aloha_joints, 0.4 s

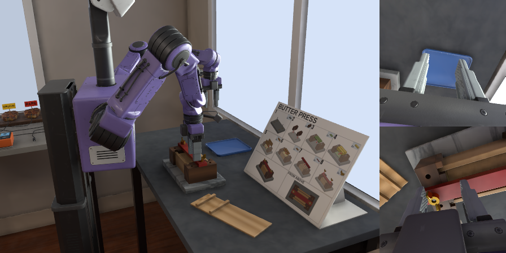R joints 146 14 49 127 118 57 53, 338 -45 118, 0 0 -100, -11 99 0, 55. L joints 146 63 36 103 -37 -101 -17, 480 361 182, 0 0 -100, 97 23 0, 44. Torso joints 728. Base. Camera 163 -1246 651, 12 93 -33, 99 -14 -3
[2.548, 1.091, 0.633, 1.804, -0.642, -1.769, -0.300, 0.47, 2.550, 0.245, 0.847, 2.209, 2.051, 1.002, 0.929, 0.59, 0.728, 0.000, 0.000, 0.000]

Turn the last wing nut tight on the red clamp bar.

[2.546, 1.089, 0.634, 1.801, -0.641, -1.768, -0.302, 0.47, 2.505, 0.158, 0.884, 2.101, 2.089, 1.021, 0.917, 0.57, 0.727, 0.000, 0.000, 0.000]
